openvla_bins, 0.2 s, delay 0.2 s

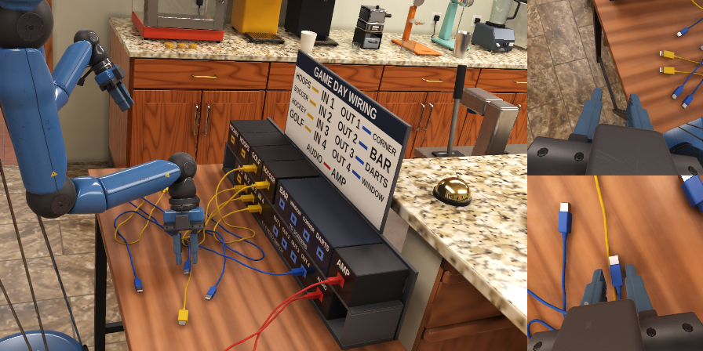R -188 203 1409, 5 100 8, -100 5 -1, 28. L -434 -225 1825, 47 82 32, -10 41 -91, 34. Base. Camera 1662, 14 -89 -44

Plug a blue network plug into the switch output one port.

128 129 128 128 128 128 75 128 128 128 128 128 128 92 128 128 128
